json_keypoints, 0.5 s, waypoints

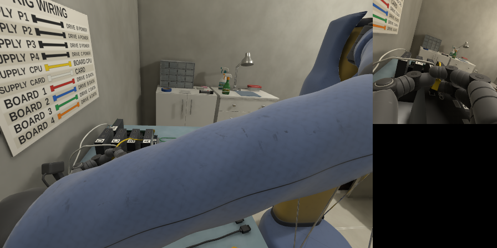R 258 -1043 972, -99 15 0, 14 95 27, 0, tips 0 -10 157, 15 -1 158, -15 14 161. Base. Camera 622 -898 1231, -91 9 -41, 6 100 7
{"arm": {"points": [376.3, -1060.7, 971.9, 256.2, -1052.5, 968.9, 259.0, -1033.4, 974.2], "thumb": [0.0, -10.5, 157.3], "index": [15.2, -0.6, 157.6], "middle": [-15.2, 13.7, 160.6]}, "base": [0.0, 0.0, 0.000]}

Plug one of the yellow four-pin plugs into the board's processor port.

{"arm": {"points": [367.9, -1065.9, 963.1, 248.4, -1053.8, 972.4, 252.5, -1035.4, 979.1], "thumb": [0.0, -0.4, 150.7], "index": [15.2, -6.6, 153.6], "middle": [-15.2, -0.5, 153.0]}}
